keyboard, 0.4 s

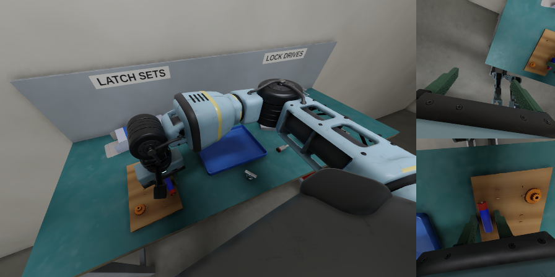R -120 403 197, 0 100 1, -85 1 -52, 36. L -424 155 0, 0 100 0, 89 0 46, 110. Base. Head -28 46. Camera 429, 0 72 70, 100 0 0

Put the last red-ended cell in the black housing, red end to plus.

R> s1 x26
